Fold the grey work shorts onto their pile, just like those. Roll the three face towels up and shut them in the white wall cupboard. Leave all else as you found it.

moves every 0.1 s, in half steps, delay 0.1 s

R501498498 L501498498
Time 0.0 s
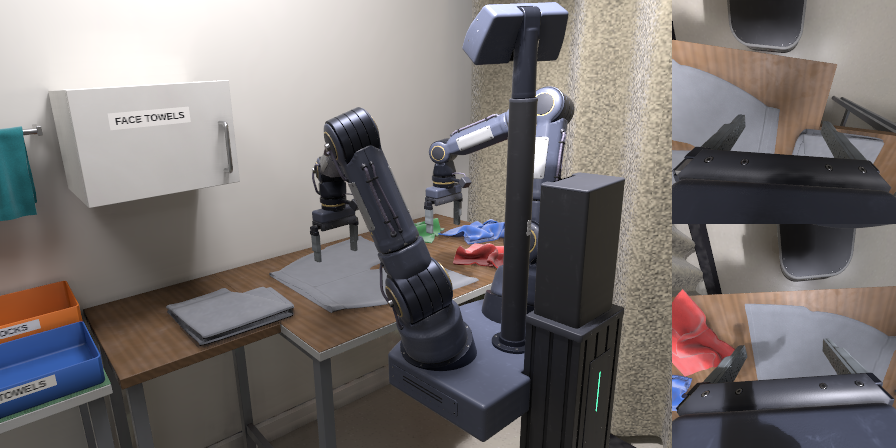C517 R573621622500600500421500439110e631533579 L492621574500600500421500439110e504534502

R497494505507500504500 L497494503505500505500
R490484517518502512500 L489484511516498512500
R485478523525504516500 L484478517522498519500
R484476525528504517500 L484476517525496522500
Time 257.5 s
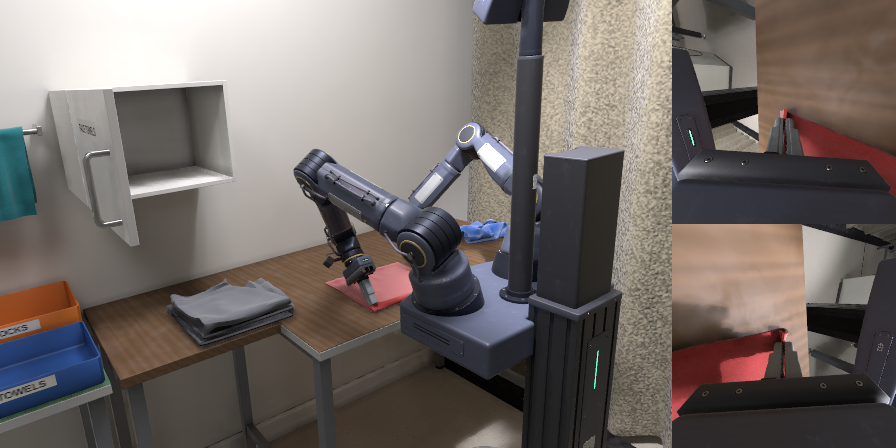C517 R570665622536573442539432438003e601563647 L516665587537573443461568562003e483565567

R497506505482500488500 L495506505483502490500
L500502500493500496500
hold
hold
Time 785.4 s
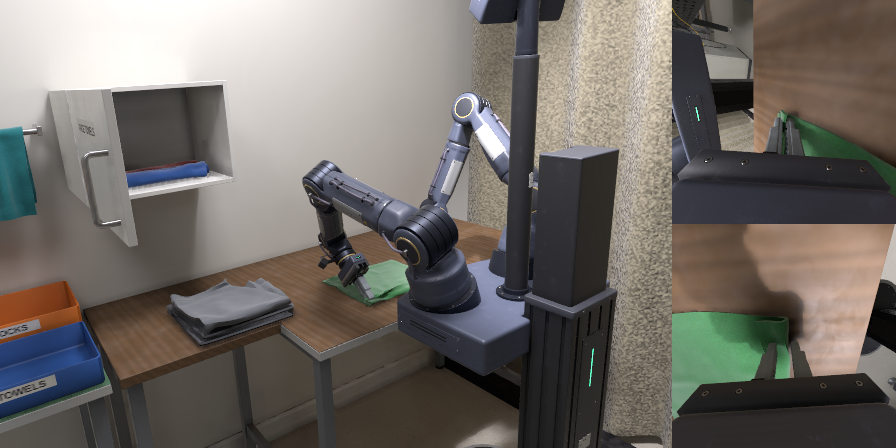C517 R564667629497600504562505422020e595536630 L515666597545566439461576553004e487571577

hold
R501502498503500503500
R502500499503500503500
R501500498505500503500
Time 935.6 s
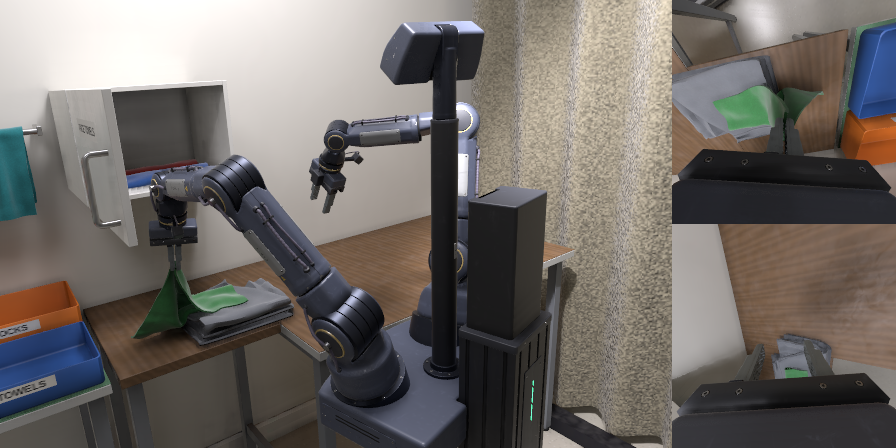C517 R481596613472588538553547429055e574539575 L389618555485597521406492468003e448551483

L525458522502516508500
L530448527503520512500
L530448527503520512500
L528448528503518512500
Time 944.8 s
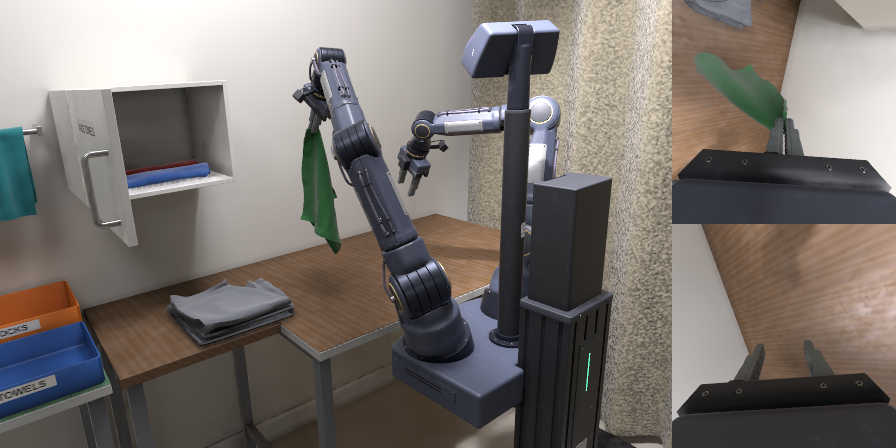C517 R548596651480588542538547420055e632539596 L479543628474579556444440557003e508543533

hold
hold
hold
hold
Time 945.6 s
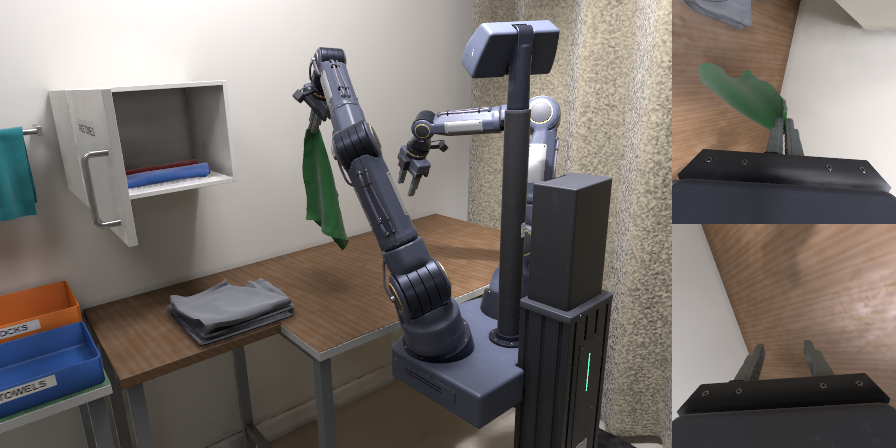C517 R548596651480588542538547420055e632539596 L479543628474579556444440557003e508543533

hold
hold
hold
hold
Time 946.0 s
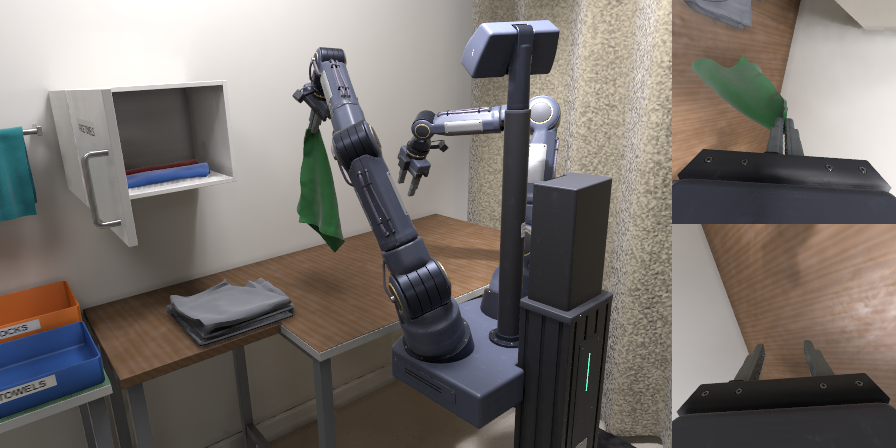C517 R548596651480588542538547420055e632539596 L479543628474579556444440557003e508543533

hold
hold
hold
hold
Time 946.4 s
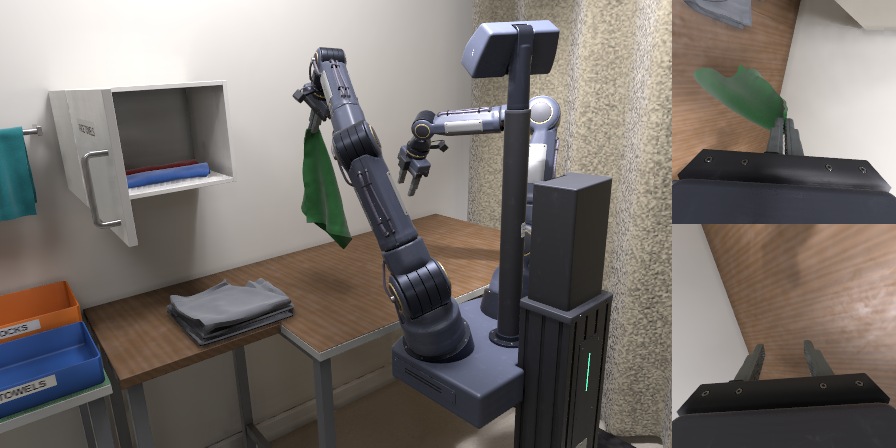C517 R548596651480588542538547420055e632539596 L479543628474579556444440557003e508543533

hold
hold
hold
hold
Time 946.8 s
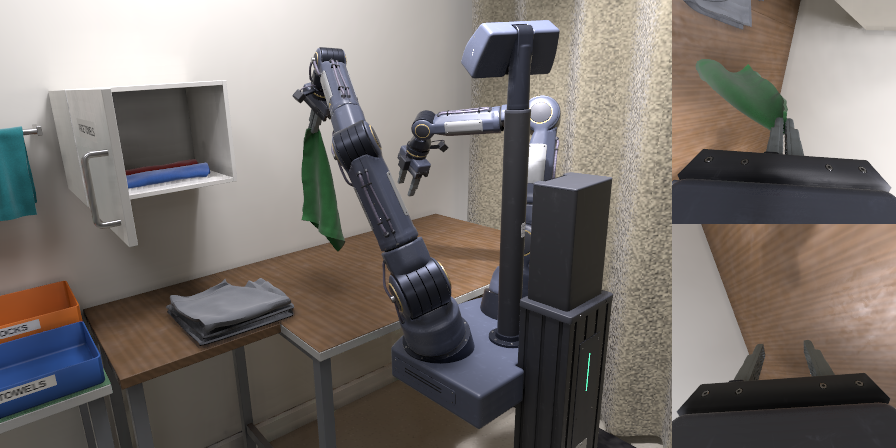C517 R548596651480588542538547420055e632539596 L479543628474579556444440557003e508543533

hold
hold
hold
hold
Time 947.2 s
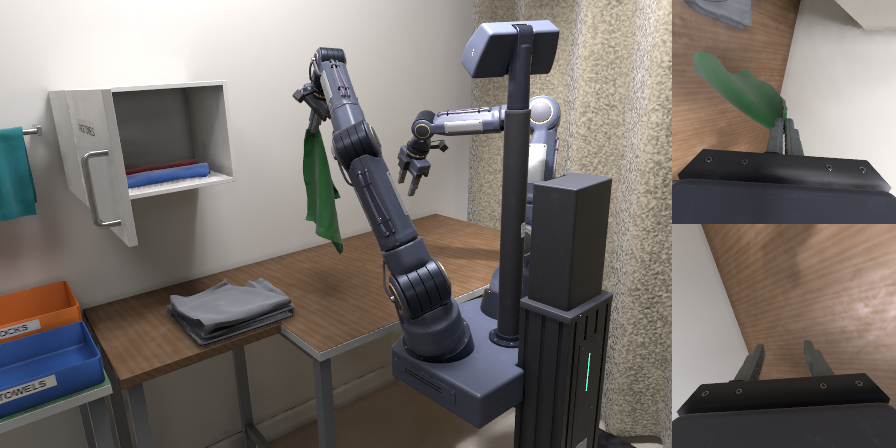C517 R548596651480588542538547420055e632539596 L479543628474579556444440557003e508543533

hold
hold
hold
hold
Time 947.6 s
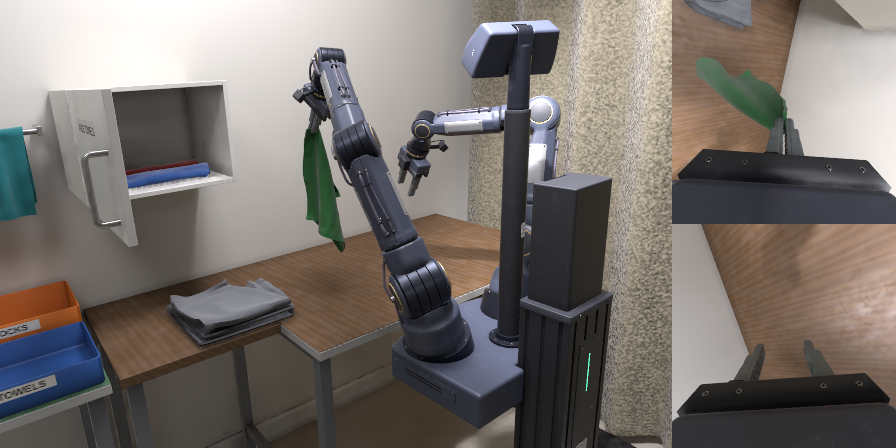C517 R548596651480588542538547420055e632539596 L479543628474579556444440557003e508543533

hold
hold
hold
hold
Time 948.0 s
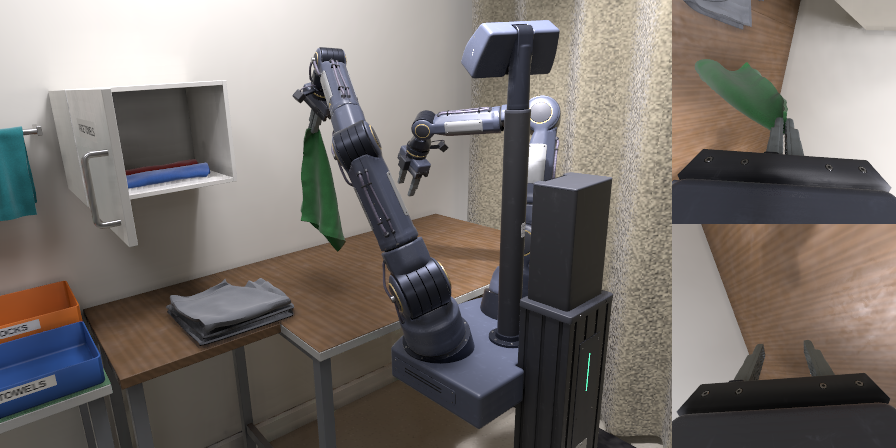C517 R548596651480588542538547420055e632539596 L479543628474579556444440557003e508543533

hold
hold
hold
hold
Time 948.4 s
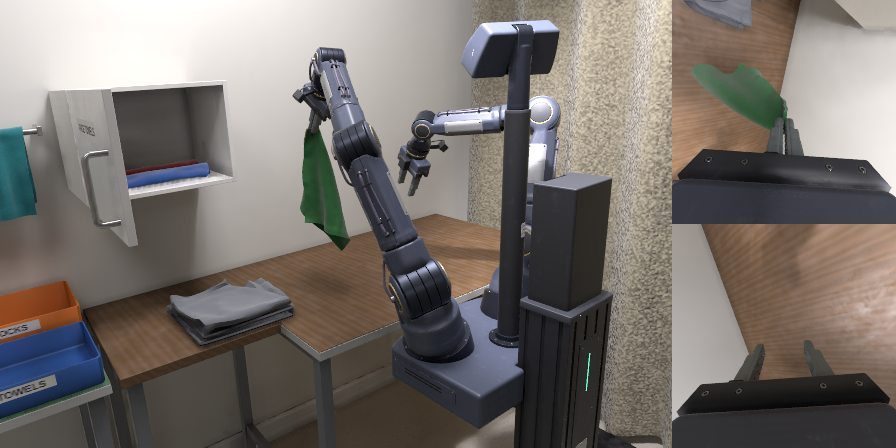C517 R548596651480588542538547420055e632539596 L479543628474579556444440557003e508543533

hold
hold
hold
hold
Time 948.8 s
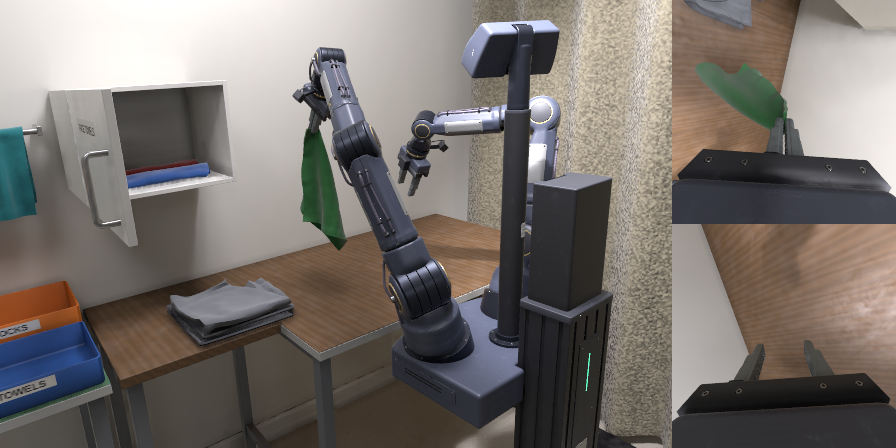C517 R548596651480588542538547420055e632539596 L479543628474579556444440557003e508543533

hold
hold
hold
hold
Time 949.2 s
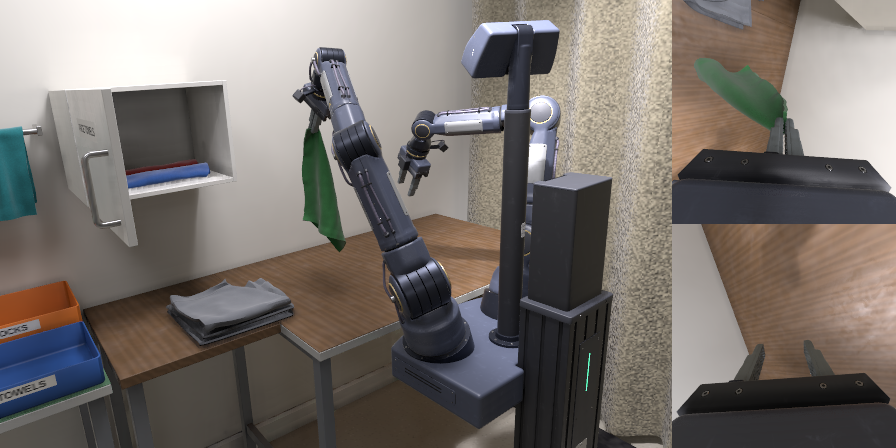C517 R548596651480588542538547420055e632539596 L479543628474579556444440557003e508543533

hold
hold
hold
hold
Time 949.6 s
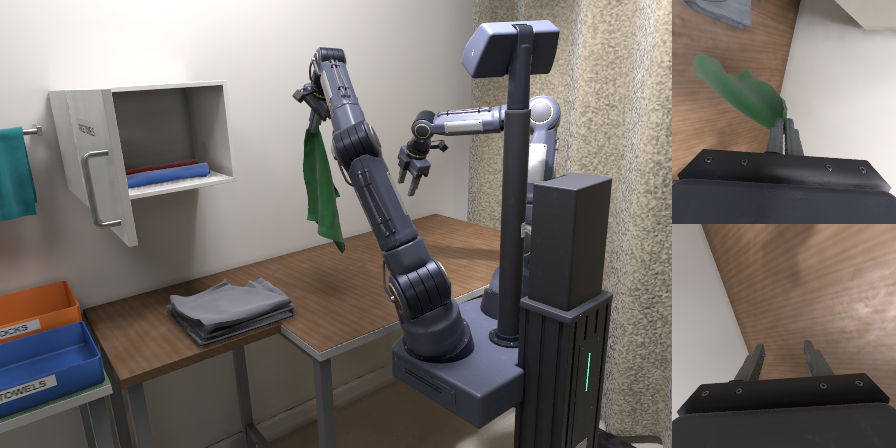C517 R548596651480588542538547420055e632539596 L479543628474579556444440557003e508543533

hold
hold
hold
hold
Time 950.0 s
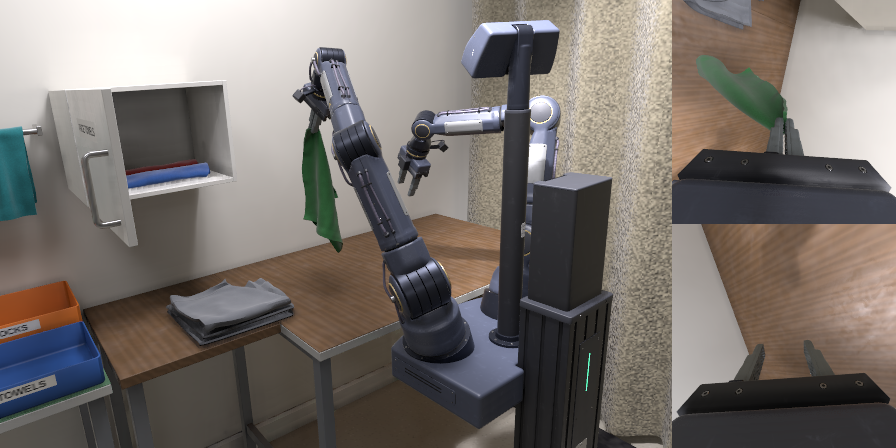C517 R548596651480588542538547420055e632539596 L479543628474579556444440557003e508543533

hold
hold
hold
hold
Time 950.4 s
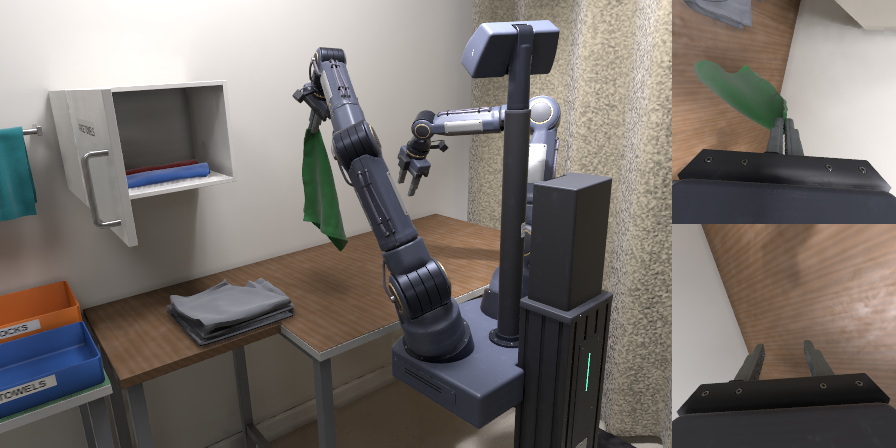C517 R548596651480588542538547420055e632539596 L479543628474579556444440557003e508543533

hold
hold
hold
hold
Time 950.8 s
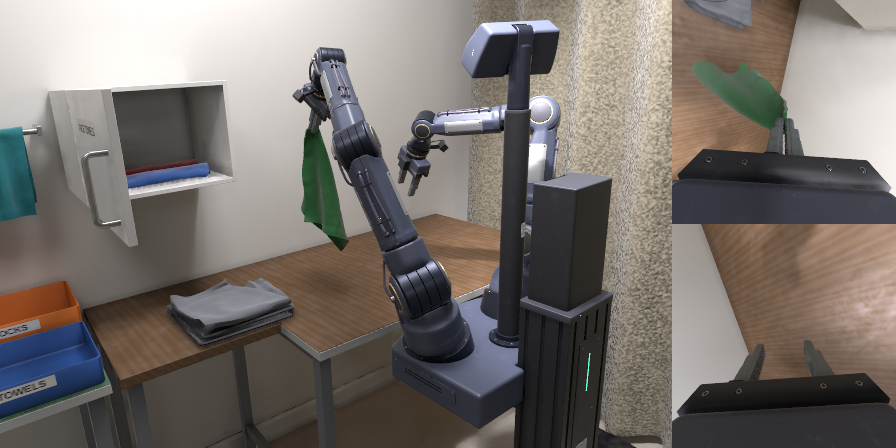C517 R548596651480588542538547420055e632539596 L479543628474579556444440557003e508543533

hold
hold
hold
hold
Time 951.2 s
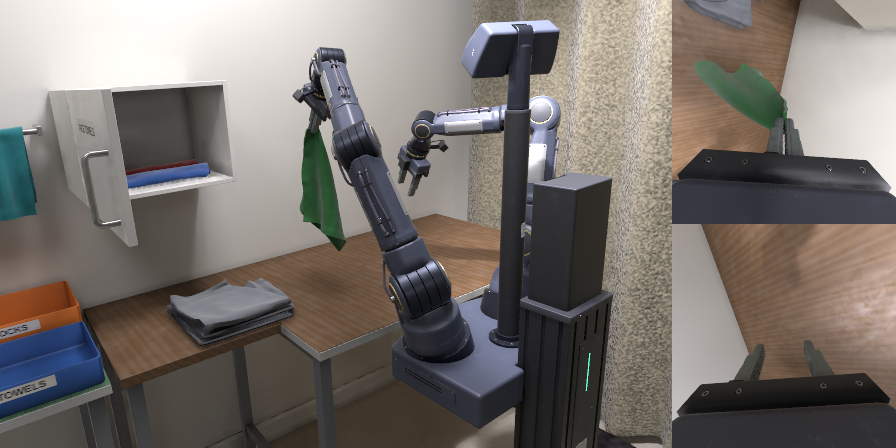C517 R548596651480588542538547420055e632539596 L479543628474579556444440557003e508543533

hold
hold
hold
hold
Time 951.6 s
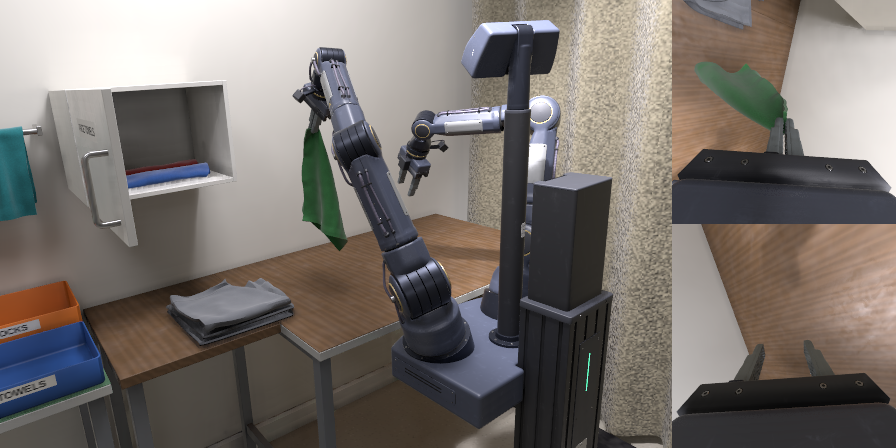C517 R548596651480588542538547420055e632539596 L479543628474579556444440557003e508543533

hold
hold
hold
hold
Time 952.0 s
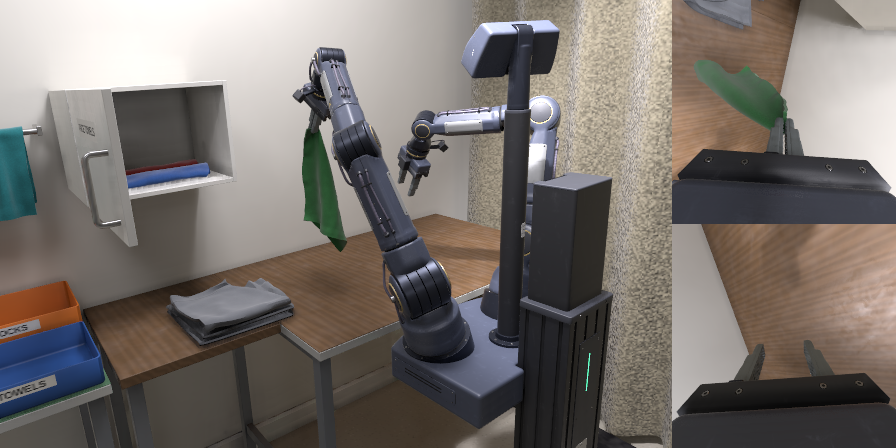C517 R548596651480588542538547420055e632539596 L479543628474579556444440557003e508543533

hold
hold
hold
hold
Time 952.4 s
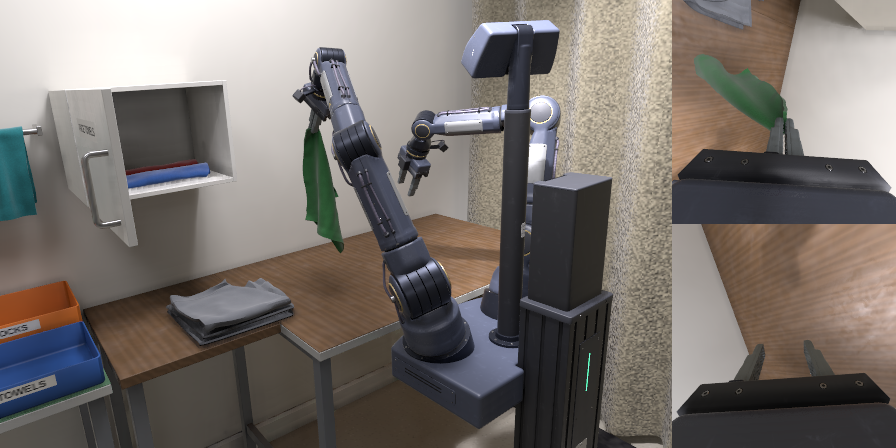C517 R548596651480588542538547420055e632539596 L479543628474579556444440557003e508543533

hold
hold
hold
hold
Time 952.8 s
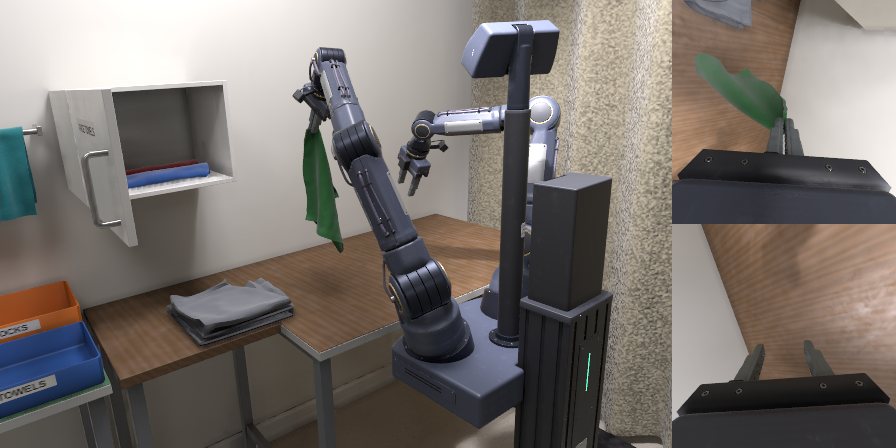C517 R548596651480588542538547420055e632539596 L479543628474579556444440557003e508543533

hold
hold
hold
hold
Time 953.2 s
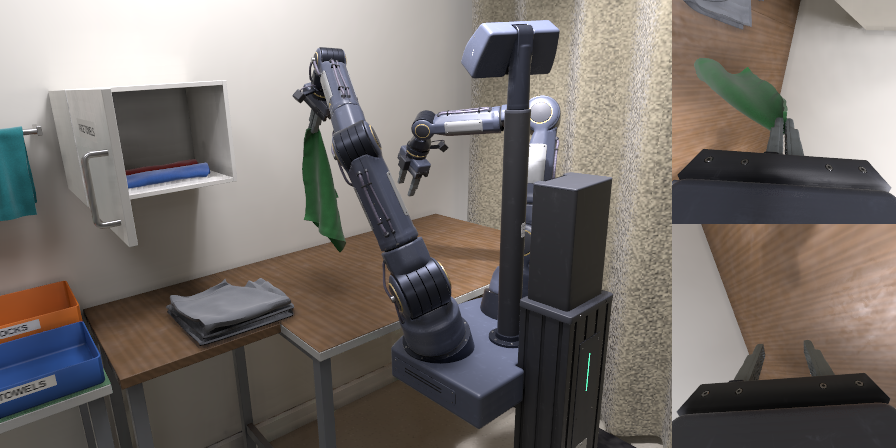C517 R548596651480588542538547420055e632539596 L479543628474579556444440557003e508543533

hold
hold
hold
hold
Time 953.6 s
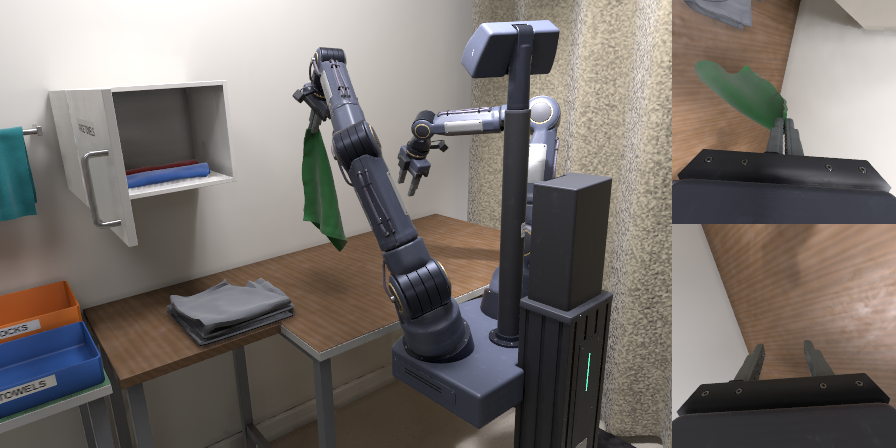C517 R548596651480588542538547420055e632539596 L479543628474579556444440557003e508543533

hold
hold
hold
hold
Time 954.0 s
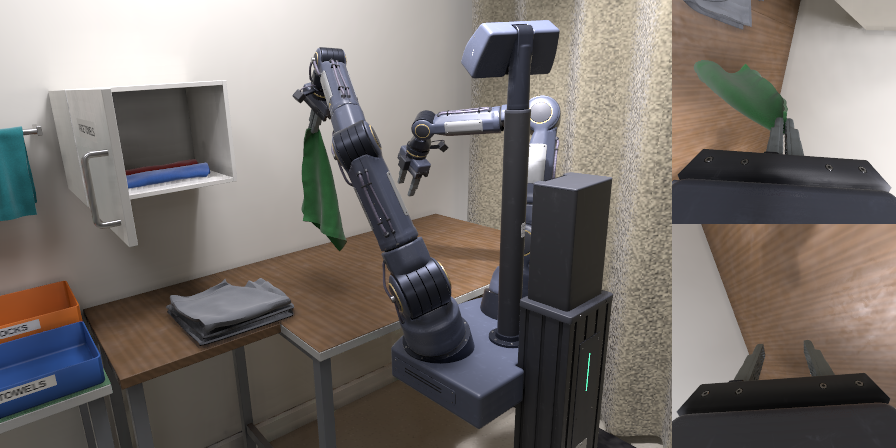C517 R548596651480588542538547420055e632539596 L479543628474579556444440557003e508543533

hold
hold
hold
hold
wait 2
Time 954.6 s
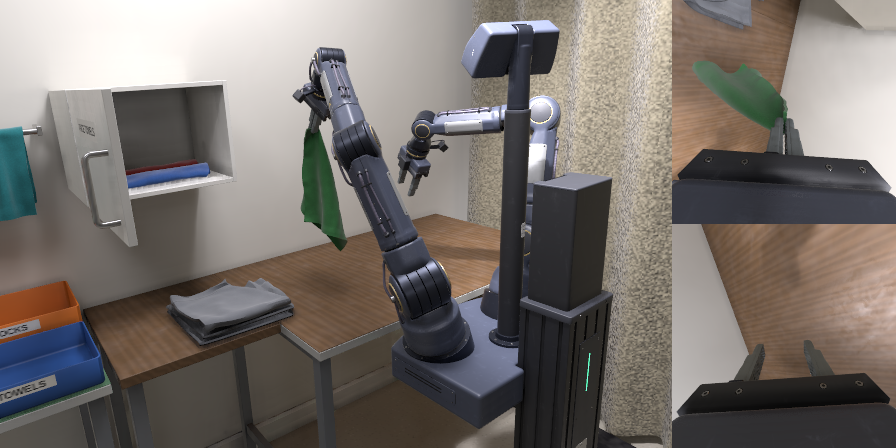C517 R548596651480588542538547420055e632539596 L479543628474579556444440557003e508543533

hold
hold
hold
hold
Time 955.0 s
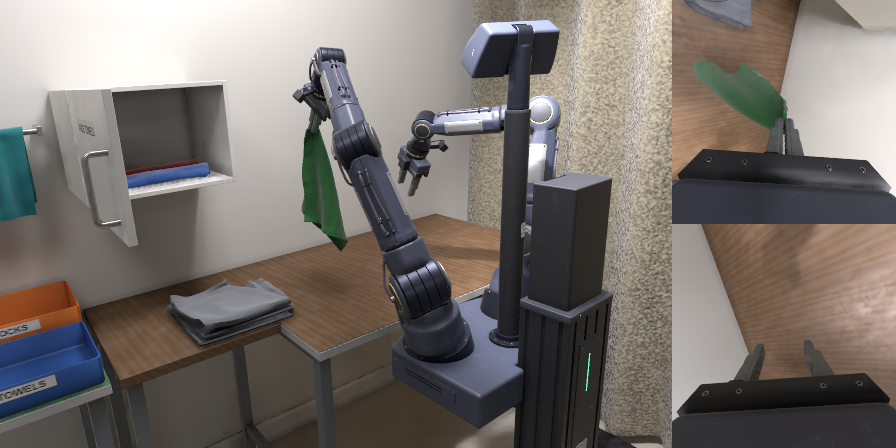C517 R548596651480588542538547420055e632539596 L479543628474579556444440557003e508543533

hold
hold
hold
hold
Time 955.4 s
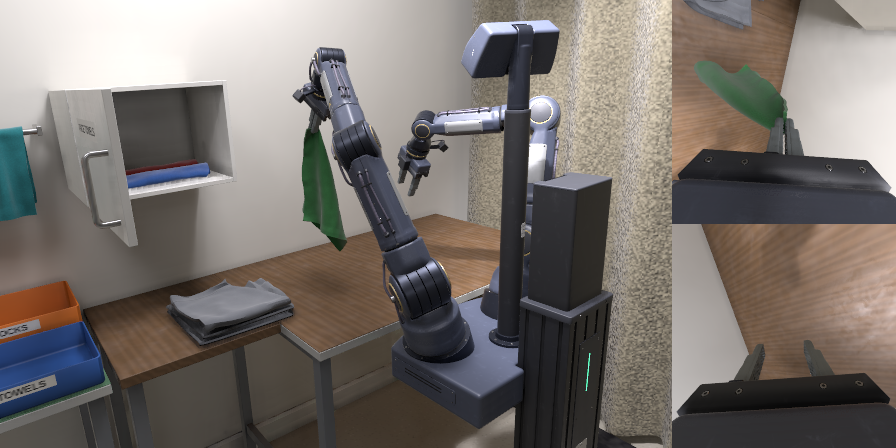C517 R548596651480588542538547420055e632539596 L479543628474579556444440557003e508543533

hold
hold
hold
hold
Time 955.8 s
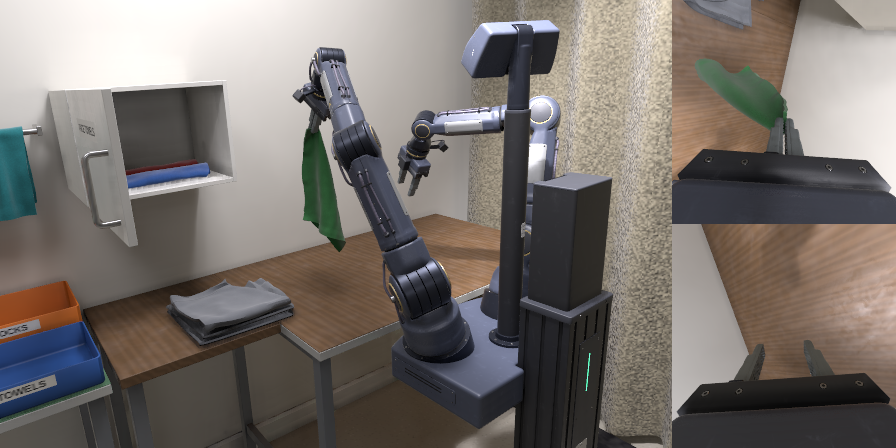C517 R548596651480588542538547420055e632539596 L479543628474579556444440557003e508543533

hold
hold
hold
hold
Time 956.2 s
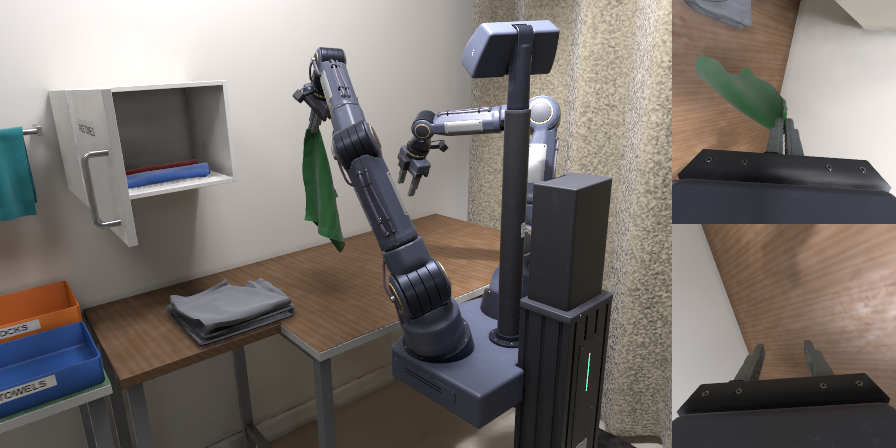C517 R548596651480588542538547420055e632539596 L479543628474579556444440557003e508543533

hold
hold
hold
hold
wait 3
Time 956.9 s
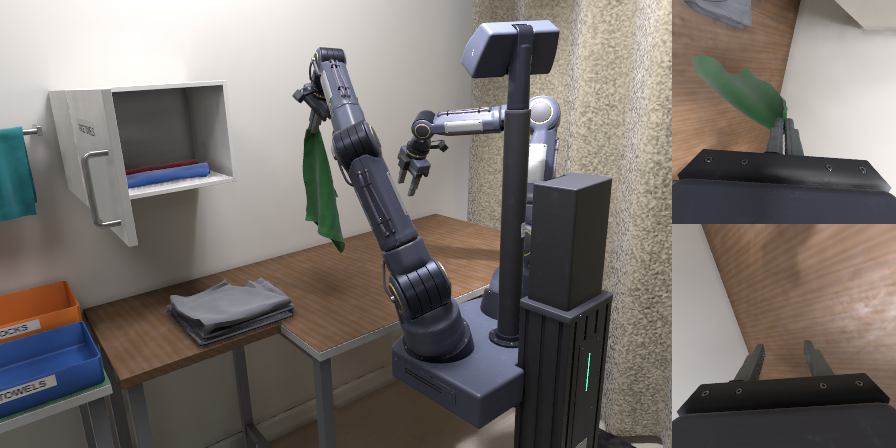C517 R548596651480588542538547420055e632539596 L479543628474579556444440557003e508543533

hold
hold
hold
hold
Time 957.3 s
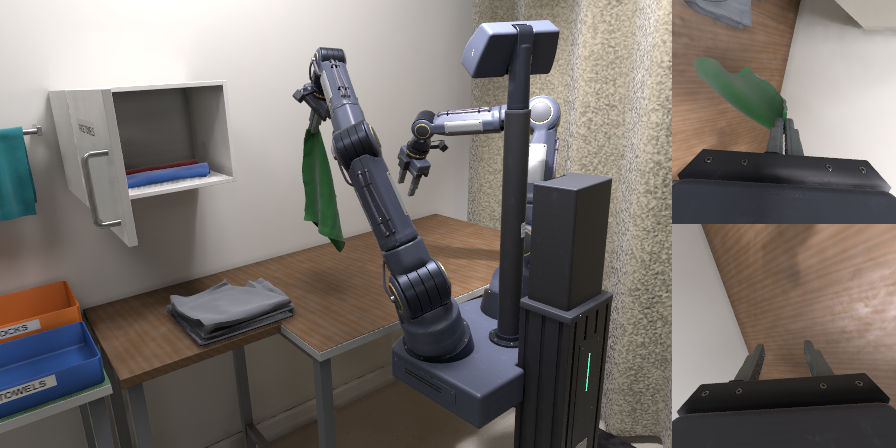C517 R548596651480588542538547420055e632539596 L479543628474579556444440557003e508543533

hold
hold
hold
hold
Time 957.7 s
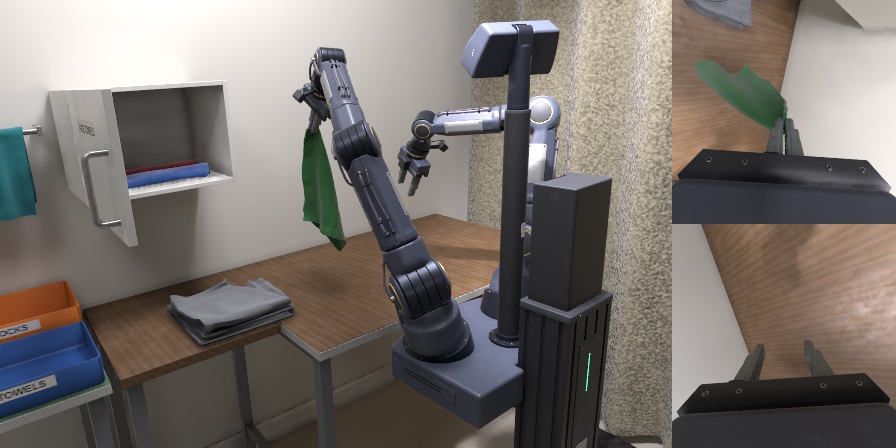C517 R548596651480588542538547420055e632539596 L479543628474579556444440557003e508543533

hold
hold
hold
hold
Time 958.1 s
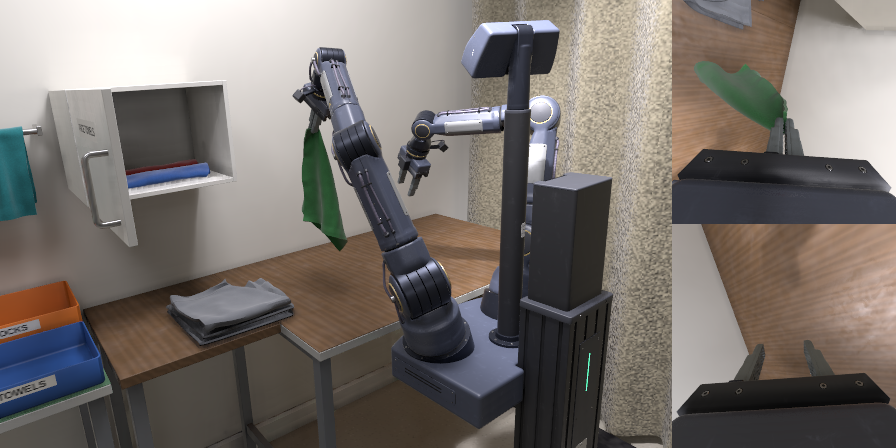C517 R548596651480588542538547420055e632539596 L479543628474579556444440557003e508543533

hold
hold
hold
hold
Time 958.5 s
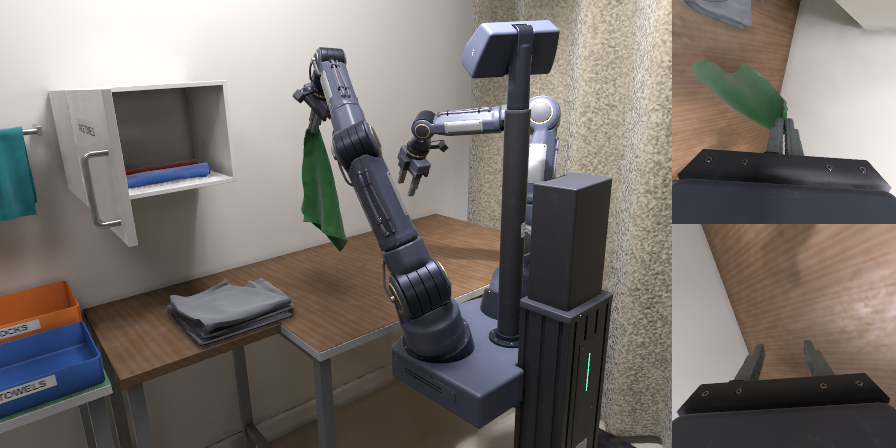C517 R548596651480588542538547420055e632539596 L479543628474579556444440557003e508543533

hold
hold
hold
hold
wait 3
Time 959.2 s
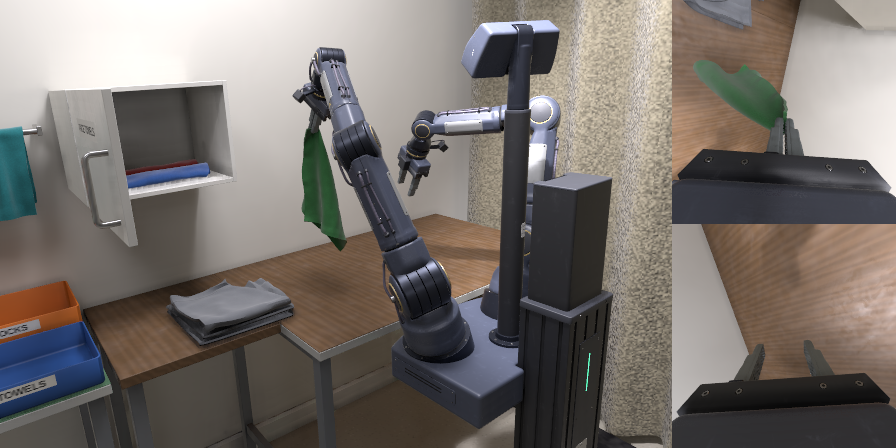C517 R548596651480588542538547420055e632539596 L479543628474579556444440557003e508543533

hold
hold
hold
hold
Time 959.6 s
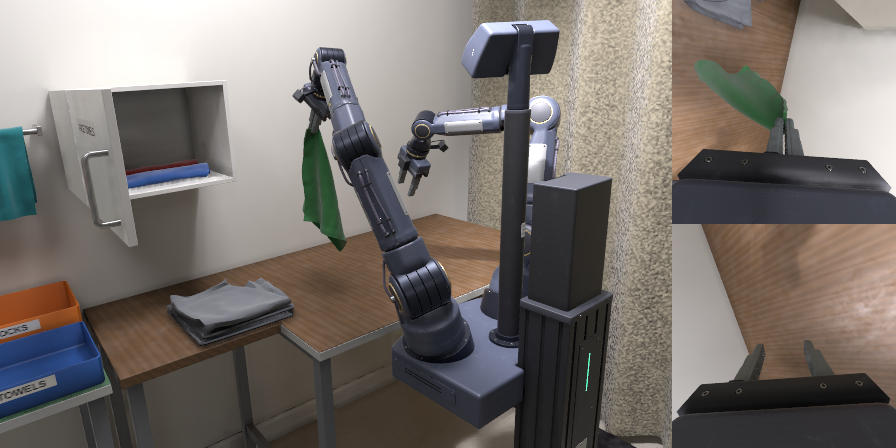C517 R548596651480588542538547420055e632539596 L479543628474579556444440557003e508543533

hold
hold
hold
hold
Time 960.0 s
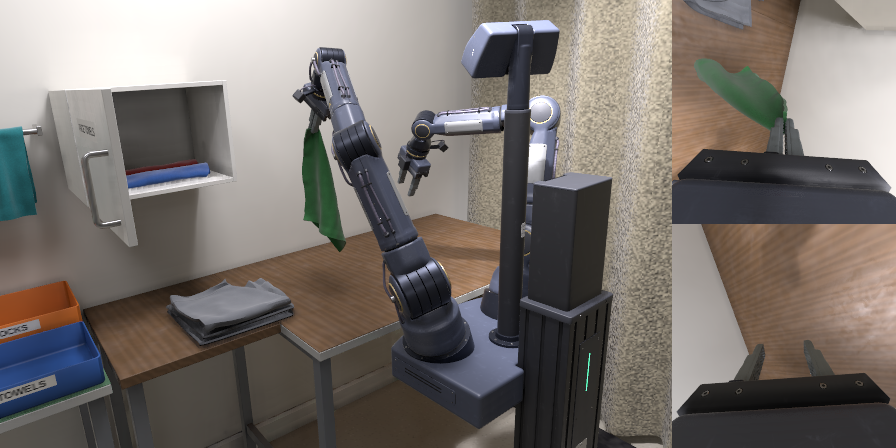C517 R548596651480588542538547420055e632539596 L479543628474579556444440557003e508543533

hold
hold
hold
hold
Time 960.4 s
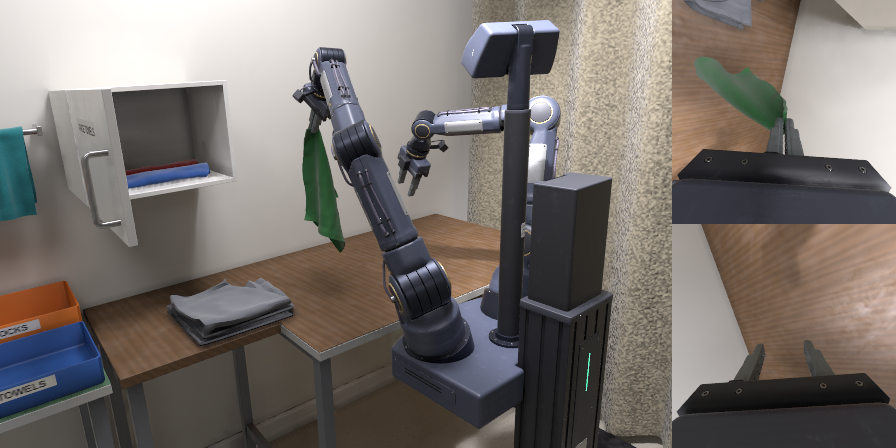C517 R548596651480588542538547420055e632539596 L479543628474579556444440557003e508543533

hold
hold
hold
hold
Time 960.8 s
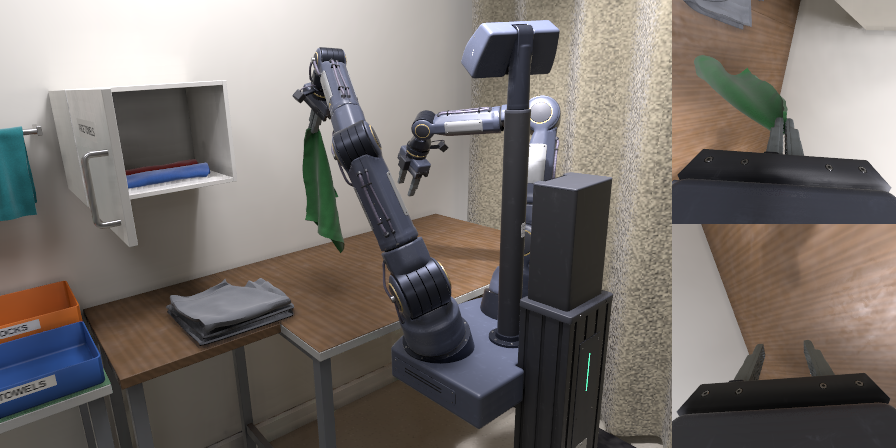C517 R548596651480588542538547420055e632539596 L479543628474579556444440557003e508543533

hold
hold
hold
hold
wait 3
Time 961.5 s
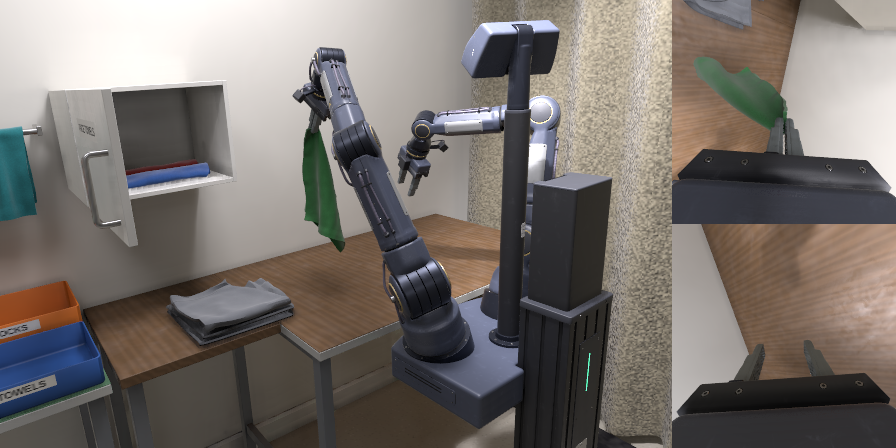C517 R548596651480588542538547420055e632539596 L479543628474579556444440557003e508543533

hold
hold
hold
hold
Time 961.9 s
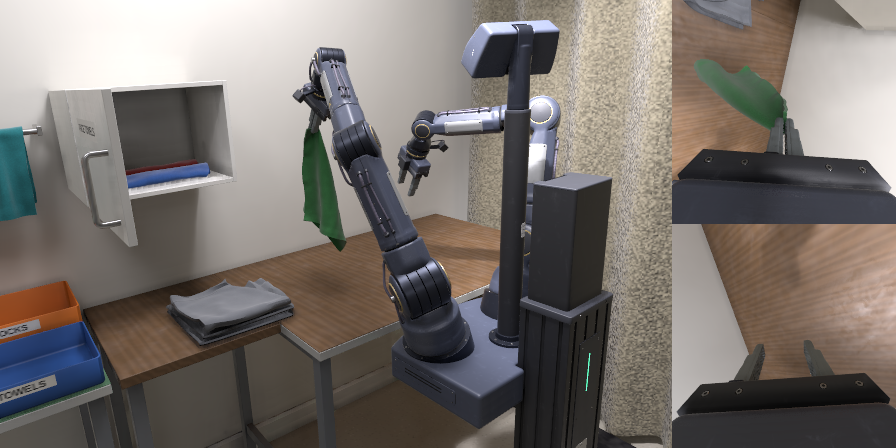C517 R548596651480588542538547420055e632539596 L479543628474579556444440557003e508543533

hold
hold
hold
hold
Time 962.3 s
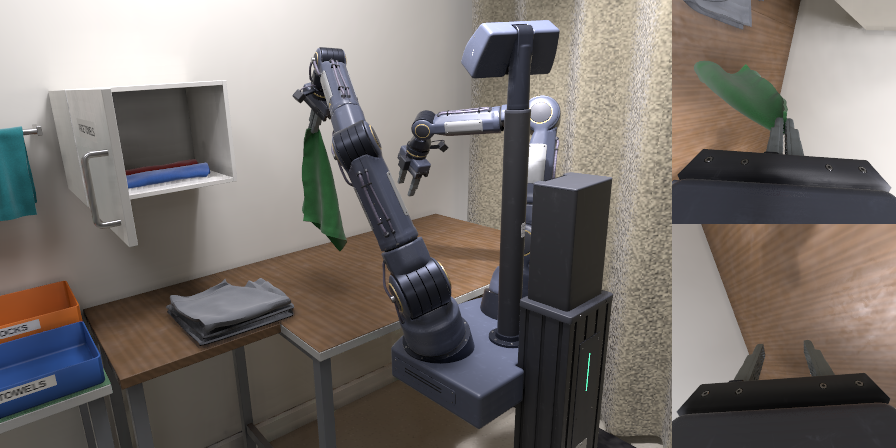C517 R548596651480588542538547420055e632539596 L479543628474579556444440557003e508543533

hold
hold
hold
R487496497491500511500
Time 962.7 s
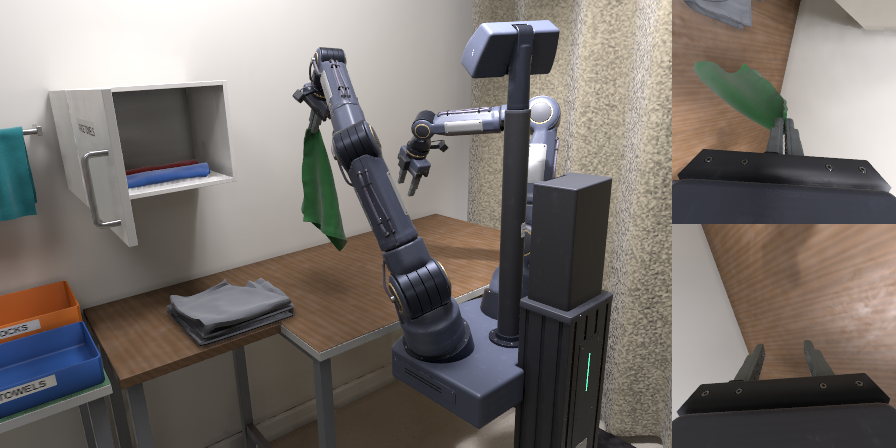C517 R548596651480588542538547420055e632539596 L479543628474579556444440557003e508543533

R473494499481502520500
R465494499476502525500
R460492498476502527500
R460492496474502528500
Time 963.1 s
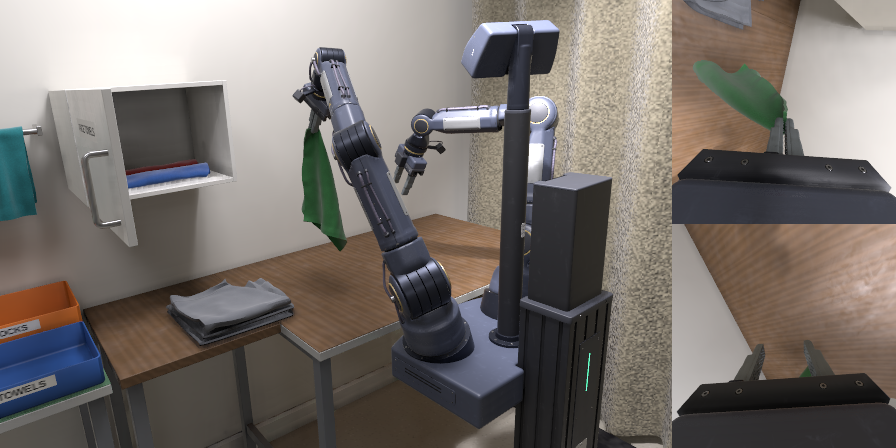C517 R541595651466590529530539413055e631540598 L479543628474579556444440557003e508543533

R458492497474500528500
R456492497476500527500
R456492497476502525500
R453492496476502525500
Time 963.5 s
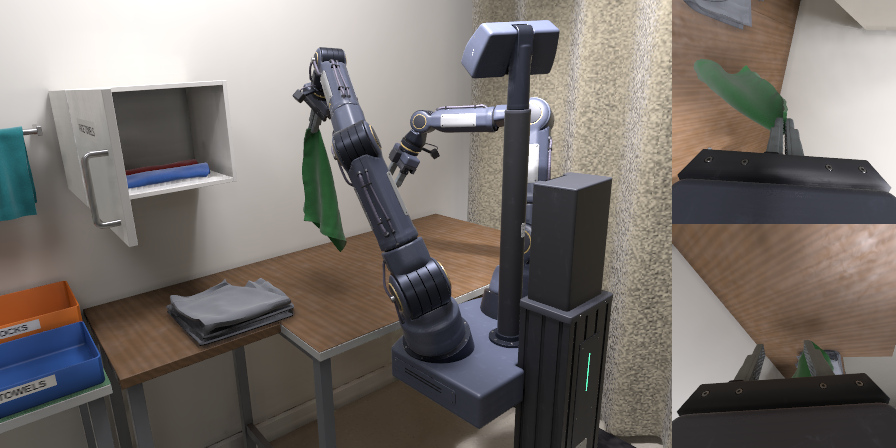C517 R532593651450586513523528407055e629541602 L479543628474579556444440557003e508543533

R451494497476500527500
R449494497477500529500
R449494497479500529500
R447492496481498530500
